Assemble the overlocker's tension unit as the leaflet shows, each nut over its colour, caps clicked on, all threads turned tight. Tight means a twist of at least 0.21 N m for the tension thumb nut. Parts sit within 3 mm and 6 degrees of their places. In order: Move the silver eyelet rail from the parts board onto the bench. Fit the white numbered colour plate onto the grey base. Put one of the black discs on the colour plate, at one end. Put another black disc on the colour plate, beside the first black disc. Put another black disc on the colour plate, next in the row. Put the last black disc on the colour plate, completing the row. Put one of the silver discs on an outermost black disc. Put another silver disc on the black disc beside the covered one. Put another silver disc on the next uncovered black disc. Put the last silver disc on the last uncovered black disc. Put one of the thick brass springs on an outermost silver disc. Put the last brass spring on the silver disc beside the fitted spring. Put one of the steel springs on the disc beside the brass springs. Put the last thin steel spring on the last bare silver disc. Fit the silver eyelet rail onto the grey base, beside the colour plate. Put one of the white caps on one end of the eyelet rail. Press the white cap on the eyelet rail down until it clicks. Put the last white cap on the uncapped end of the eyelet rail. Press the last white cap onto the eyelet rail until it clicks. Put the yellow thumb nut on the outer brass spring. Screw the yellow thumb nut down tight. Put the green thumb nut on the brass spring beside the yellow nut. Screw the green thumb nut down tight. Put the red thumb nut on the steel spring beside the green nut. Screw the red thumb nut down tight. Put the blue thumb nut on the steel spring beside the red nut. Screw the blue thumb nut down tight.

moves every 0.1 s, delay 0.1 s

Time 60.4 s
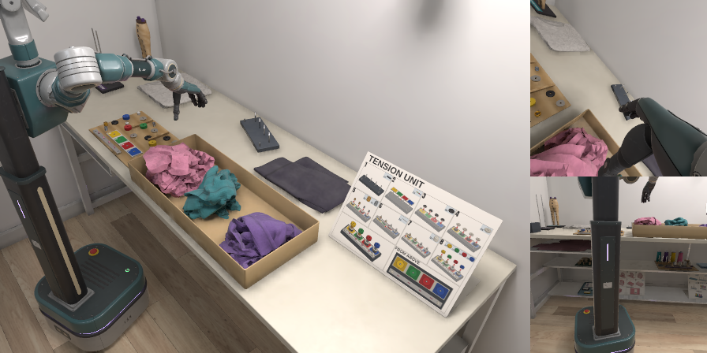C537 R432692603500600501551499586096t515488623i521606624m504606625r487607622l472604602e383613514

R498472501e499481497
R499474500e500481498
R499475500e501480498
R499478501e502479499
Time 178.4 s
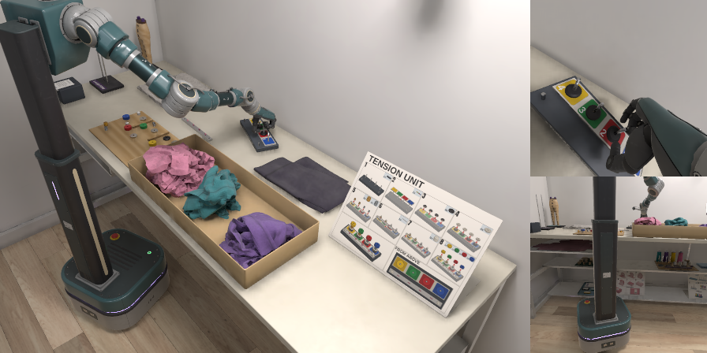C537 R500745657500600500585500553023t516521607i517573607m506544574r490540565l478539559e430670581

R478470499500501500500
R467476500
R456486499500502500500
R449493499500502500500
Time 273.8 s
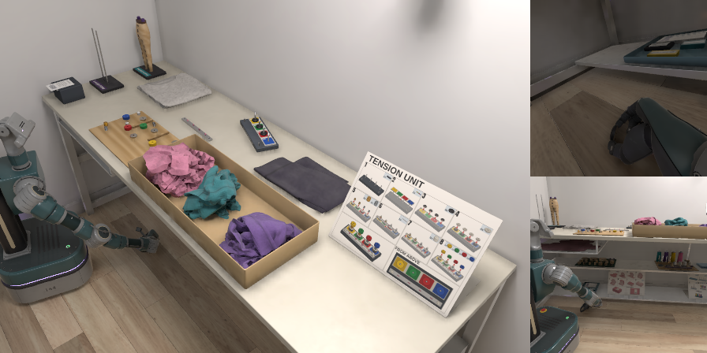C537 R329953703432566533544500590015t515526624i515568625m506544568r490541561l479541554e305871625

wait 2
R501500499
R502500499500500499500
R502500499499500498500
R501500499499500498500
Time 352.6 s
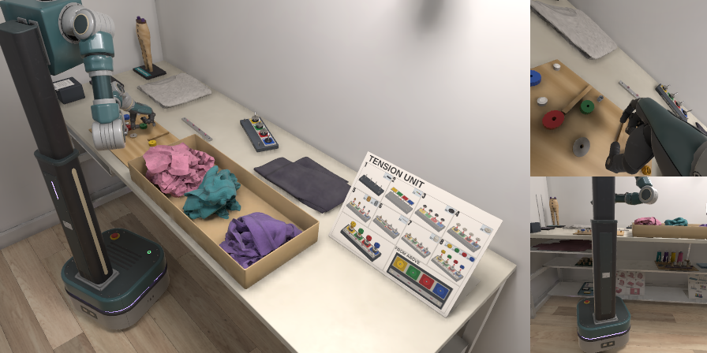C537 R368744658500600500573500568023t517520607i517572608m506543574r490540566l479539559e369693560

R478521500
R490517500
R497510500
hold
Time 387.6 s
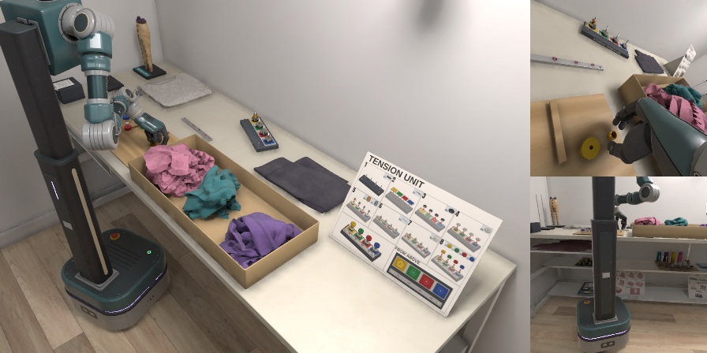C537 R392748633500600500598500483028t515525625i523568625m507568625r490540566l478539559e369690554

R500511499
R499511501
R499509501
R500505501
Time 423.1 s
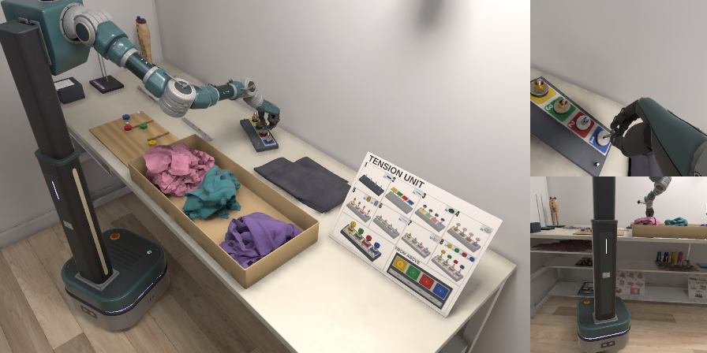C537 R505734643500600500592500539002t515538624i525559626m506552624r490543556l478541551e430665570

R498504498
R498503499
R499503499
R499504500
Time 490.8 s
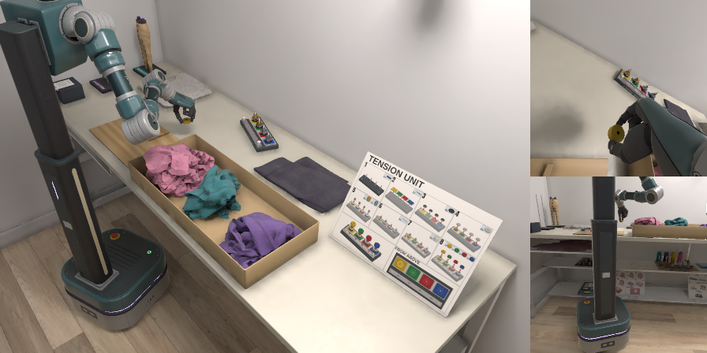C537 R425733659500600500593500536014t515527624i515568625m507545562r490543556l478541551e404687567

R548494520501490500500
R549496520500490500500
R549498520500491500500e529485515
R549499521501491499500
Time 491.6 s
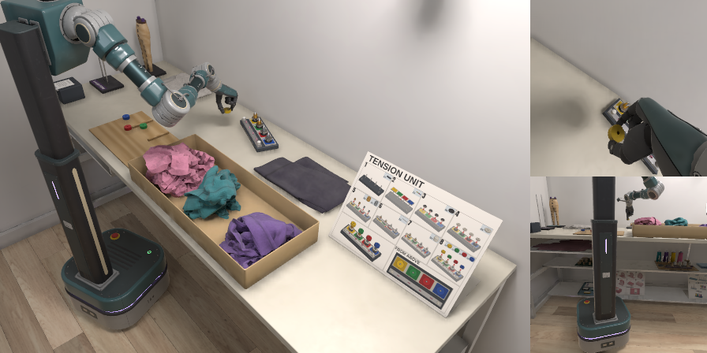C537 R466731676499600500580501560014t515527624i515568625m507545562r490543556l478541551e425677581

R547500519500490499500
R542501518501491500500
R535504515501493500500
R523507510500495499500
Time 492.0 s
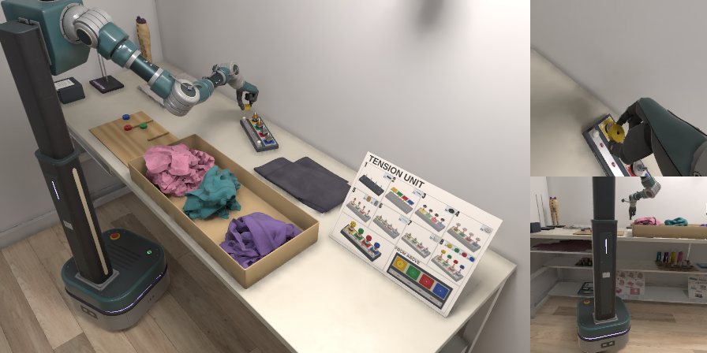C537 R485731684499600500571501570014t515527624i515568625m507545562r490543556l478541551e431673593

R512508505
R503506502
R499502500
hold
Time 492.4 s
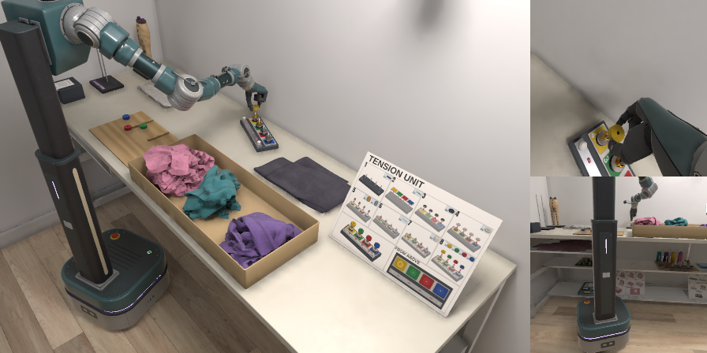C537 R490734686500600500569500573014t515527624i515568625m507545562r490543556l478541551e431674597

hold
Rt501517495l500501500
hold
R498499499
hold
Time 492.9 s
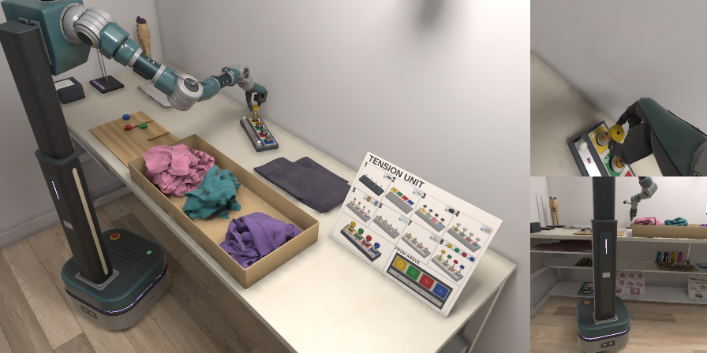C537 R490734686500600500569500573014t515527624i515568625m507545562r490543556l478542551e431674597

R498498499
hold
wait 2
R498500500
R498502500
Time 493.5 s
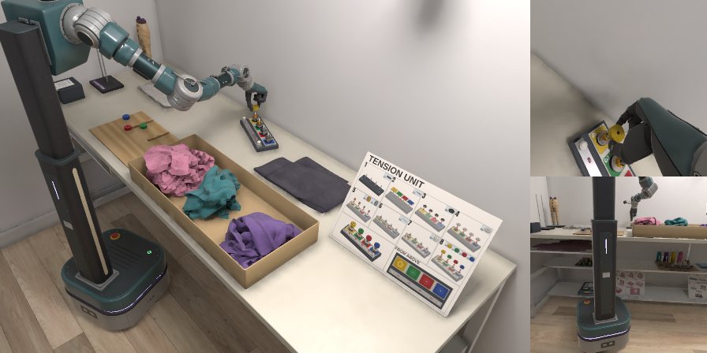C537 R490734686500600500569500573014t515527624i515568625m507545562r490543556l478542551e431674597

R498503501
R498503501
R498502500
R498502499
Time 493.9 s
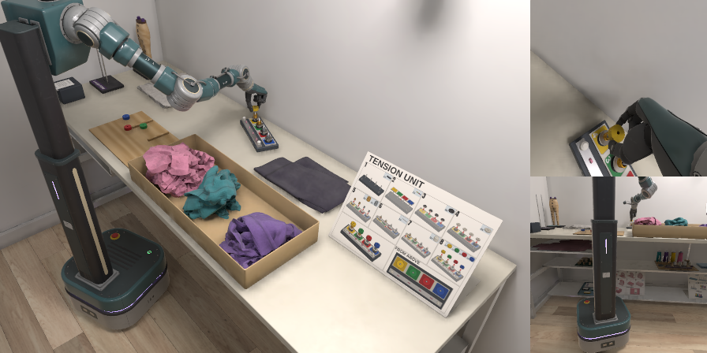C537 R490735686500600500569500573014t515527624i515568625m507545562r490543556l478542551e431674597

R498503499
R499504500
R499504500
R499504500
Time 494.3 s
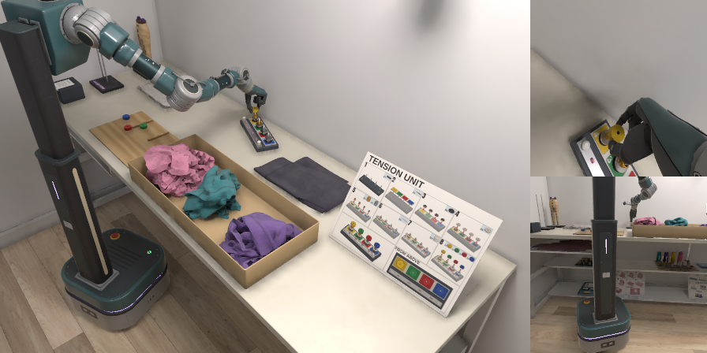C537 R490737686500600500569500573014t515527624i515568625m507545562r490543556l478542551e430675598

R498504500
R498504500
R498503499
hold
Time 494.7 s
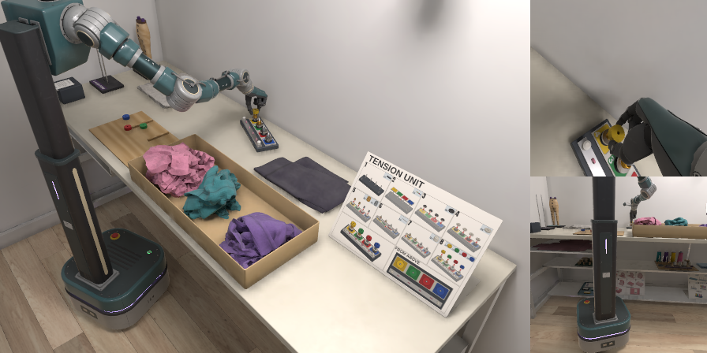C537 R490739686500600500569500573015t514527624i515568625m507545562r490543556l478542551e430675598

hold
Rt501509498i501492498
Rt501500500i500499500
Rt500499500i500501500
Rt500498500i500501500
Rt500498500i500502500
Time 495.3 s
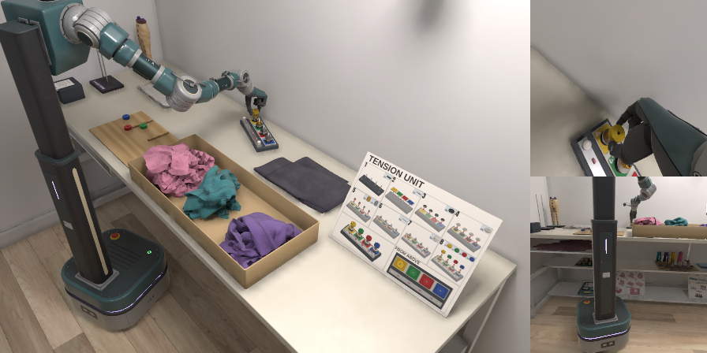C537 R490739686500600500569500573017t514525624i514570625m507545562r490543556l478542551e430675598

hold
hold
Rt500499500m500500501
Rt500498500m500499505r500499502l500500503
Rt501498500m500498507r500498506l501498505
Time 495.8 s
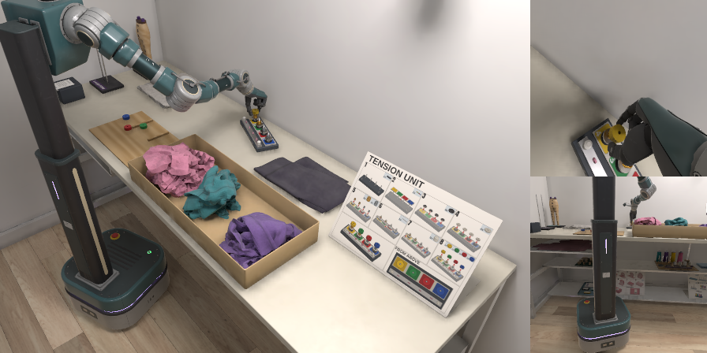C537 R490739686500600500569500573020t514523624i514571625m506544564r490543556l478542552e430675598

R496499503m500498508r500498504l501497506
R491498508i501501500m500500506r500499506l500499503
R485498507t501502500i501499500m500501505r500499506l500499504
R482498499t501511498i502490498m500501501r500500503l500500501
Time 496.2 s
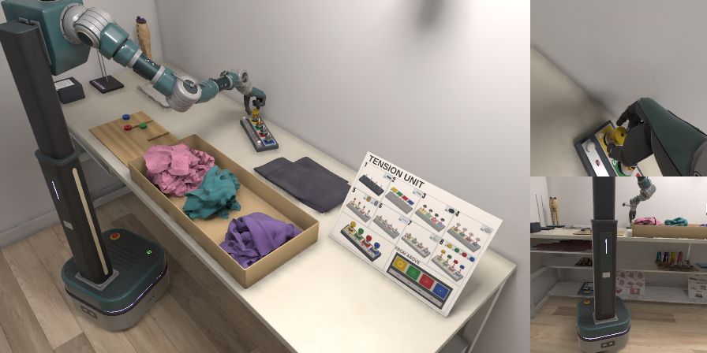C537 R487739688500600500569500573020t515522624i515572625m507543572r490540564l478540557e429676599

R490499490t500501500i500499500m500500502r500500502l501499502
R506499486t501511498i501490498m500500499r500500499l501500500
R517499483t499496501i499504501m500500501r500500501l500500501
R522499477t500504499i499496499m500501500r499500500l500500499
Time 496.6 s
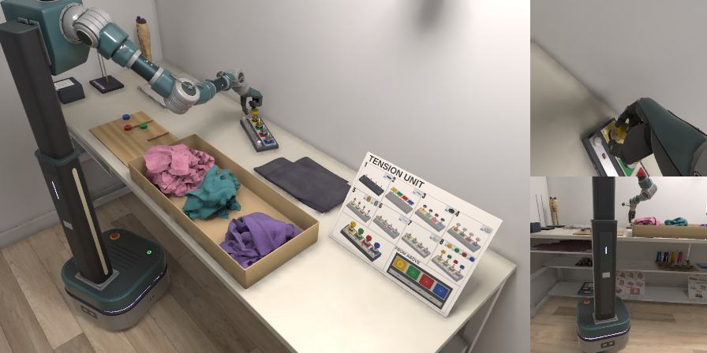C537 R486739686500600501568500574009t516530623i518566624m507543573r490540565l479539559e429676596

R527499480t499493501i497505501m500500501r500500501l500500501
R528501499i497495500
R514499519i499497500
R494498524500500500500i500499500
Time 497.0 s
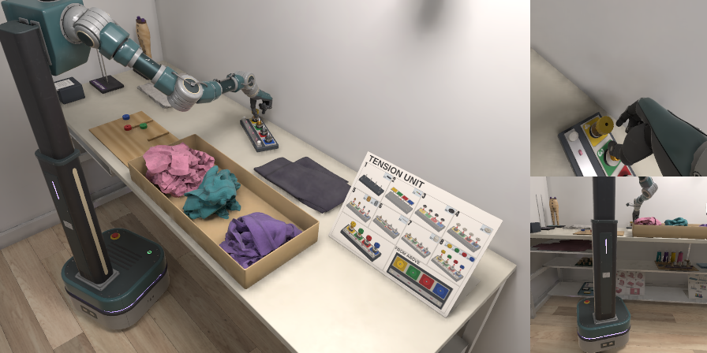C537 R497739683500600500569500572018t515524624i515571626m507543574r490540566l479539560e431674600

R481499520
R479499521
R476499514t509504501
R472499497t512510500
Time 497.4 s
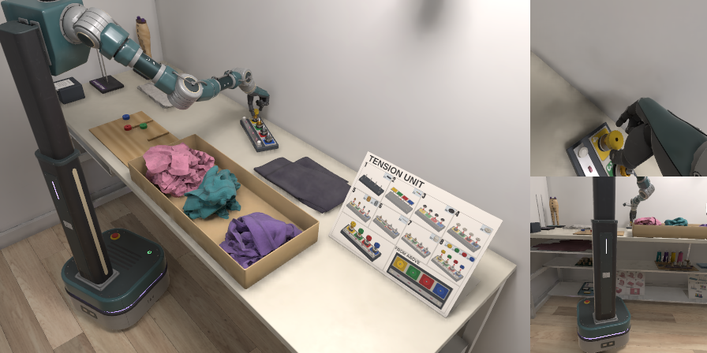C537 R489739690500600500569500573025t511517625i515570625m507543574r490540566l479539560e430676603

R482499480t508510500
R501499477t501502500
R516498480t498499500
R520500478
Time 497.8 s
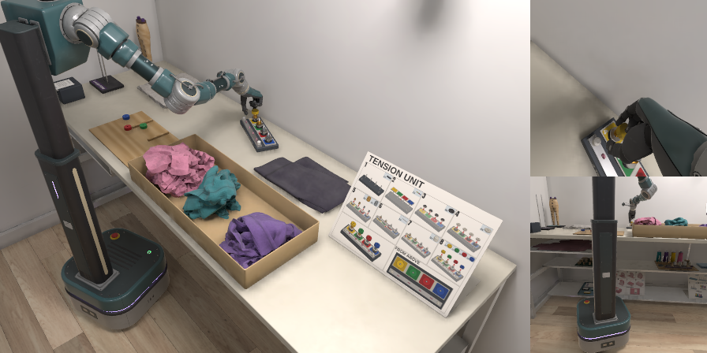C537 R487739686500600501568499574019t517525625i516575626m507543574r490540566l479539560e429676596

R523500483t498499500i499494499
R524501503i499490499
R515498521
R495499524i500499500
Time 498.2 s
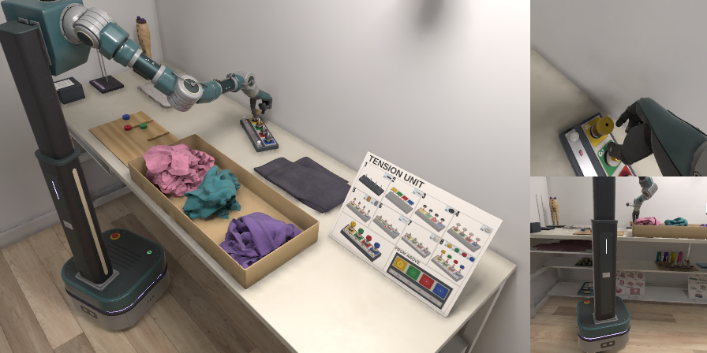C537 R497739684499600500569500573018t515524625i515569625m507543574r490540566l479539560e431674601

R481499520i500501500
R478499520
R475499514t510504500
R471499497t512510500
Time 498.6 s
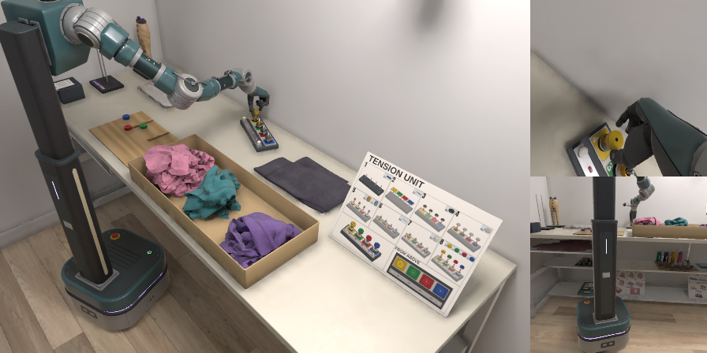C537 R489739690500600500569500573025t511517625i515569625m507543574r490540566l479539560e430676603

R482499481t508510499e499499471
R502499477t501502500e504493480
R516498480t498499500
R520500477
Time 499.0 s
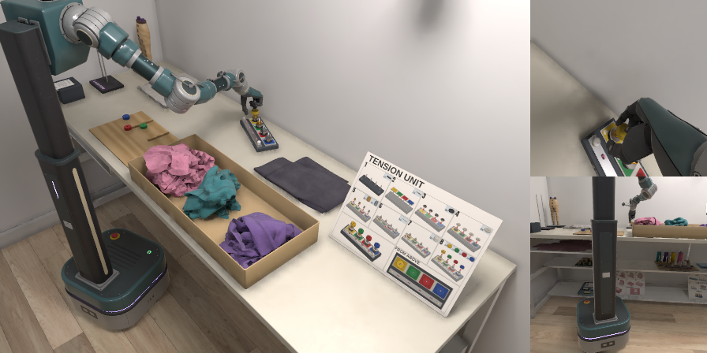C537 R487739686500600501568499573019t517525624i516575626m507543574r490540566l479539560e430675596

R522501483
R524501503i499490499
R515498521i500495499
R495498524i500499500
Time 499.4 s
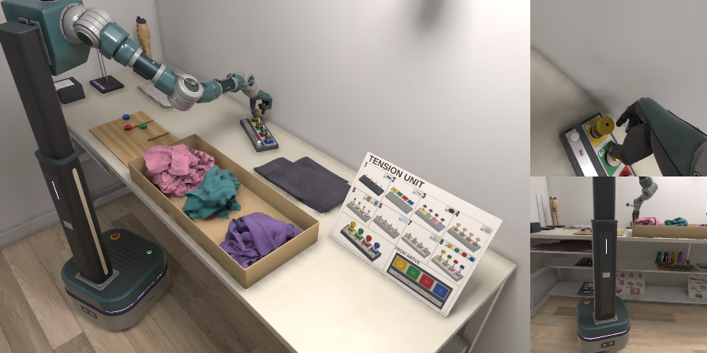C537 R497739684499600500569500573017t515524624i515569625m507543574r490540566l479539560e432673601

R481499519
R478499520
R475498514t509505500i500501500
R471499497t512510500
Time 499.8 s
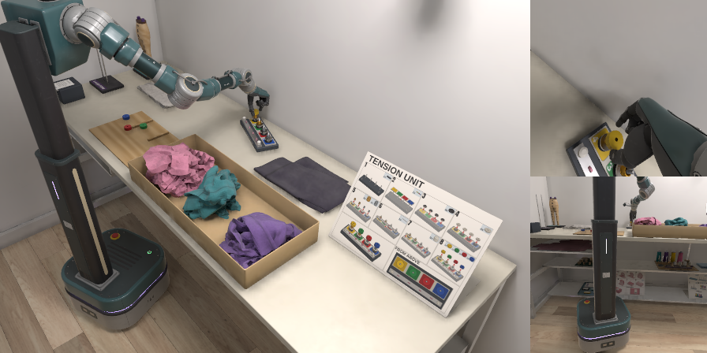C537 R489739690500600500569500573025t511517625i515570625m507543574r490540566l479539560e430675603

R481500481t508510499
R502500477t501502500
R516498480t498499500
R520499478
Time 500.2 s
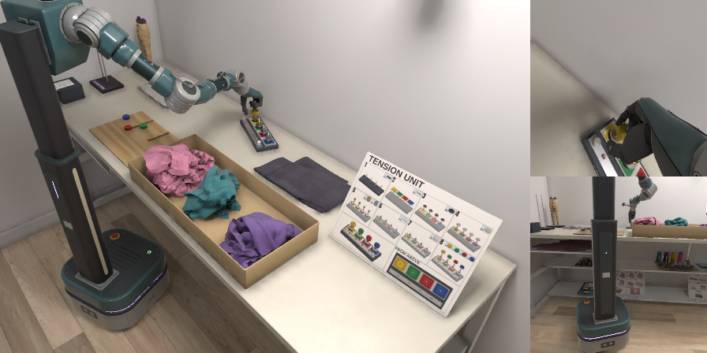C537 R487739686500600501568499573019t517525624i516575626m507543574r490540566l479539560e430675596

R522500483t498499500i499494499
R524500503i499490499
R514498521
R495499524i500499500
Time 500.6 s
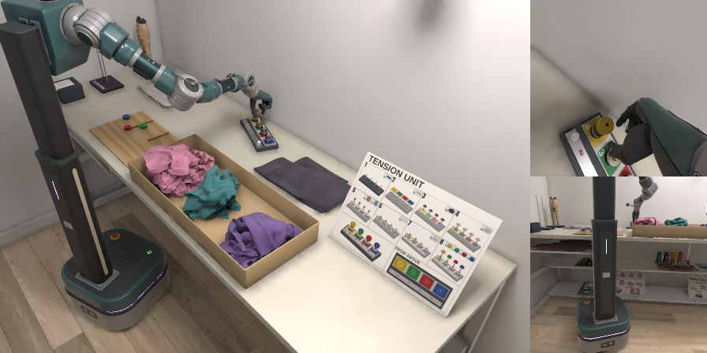C537 R497739684499600500569500573017t515524624i515569625m507543574r490540566l479539560e432673601

R481500519i500501500
R478499520
R476499514t510504501
R472499497t513510500
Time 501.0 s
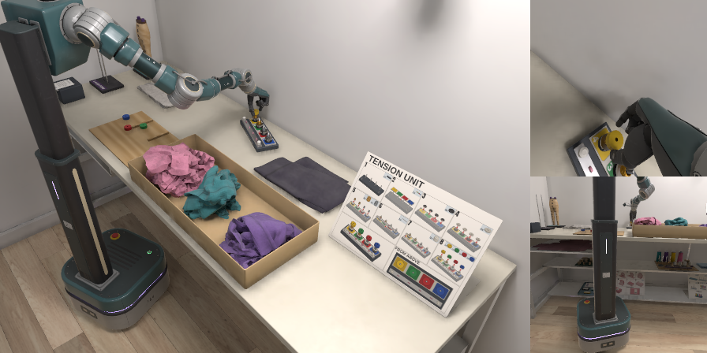C537 R489739690500600500569500573025t511517625i515570625m507543574r490540566l479539560e430676603

R482500481t508510499
R501499477t500502500
R516498480
R519499477t497498500e508489490
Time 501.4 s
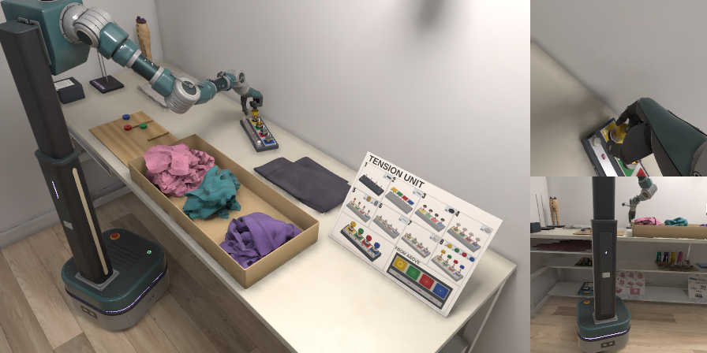C537 R487739686500600501568499573020t517525625i516575626m507543574r490540566l479539560e430675596

R522500483i499494499
R524500503i500490499
R514499521i500495500
R495498524i500499500
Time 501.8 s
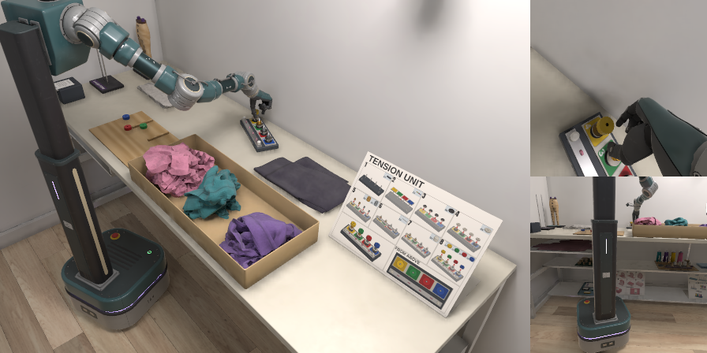C537 R497739684499600500569500573017t515524624i515569625m507543574r490540566l479539560e432673601

R481499519i500501500
R478498520
R475498514t509505500
R472499497t512510500
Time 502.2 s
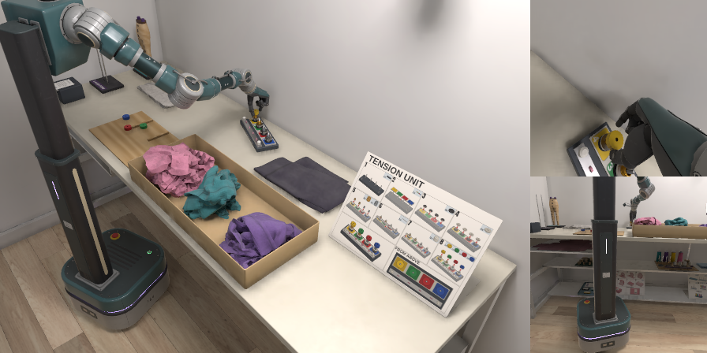C537 R489739690500600500569500573025t511517625i515569625m507543574r490540566l479539560e430675603

R481500481t508510500
R501499477t501502500
R516498480t498499500
R521499477t497498500
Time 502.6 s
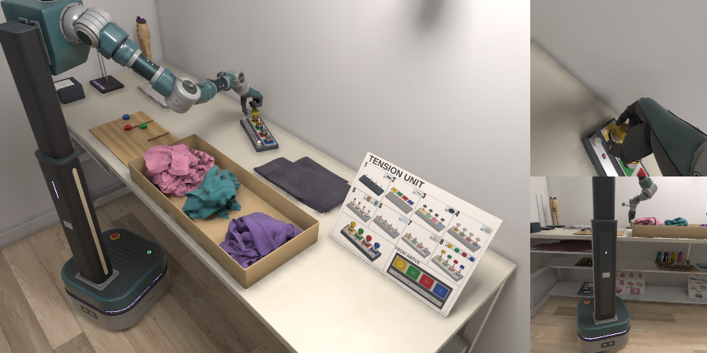C537 R486739686500600501568500574019t517525624i517574626m507543574r490540566l479539560e430675595

R523500483
R524501503i499490499
R514499521
R495498524i500499500
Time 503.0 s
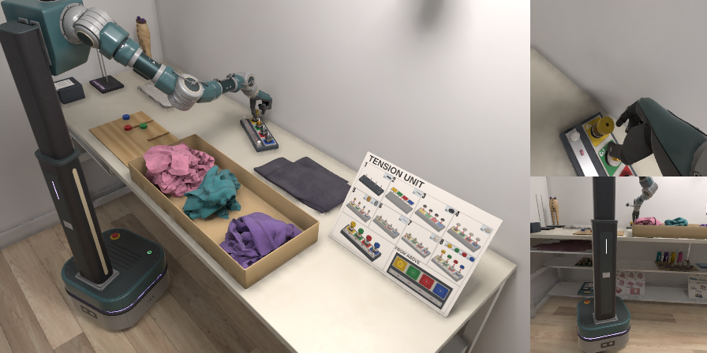C537 R497739684499600500569500573017t515524624i515569625m507543574r490540566l479539560e432673601

R481499519i500501500
R478498520
R480498516t510505500
R483498504t512510500
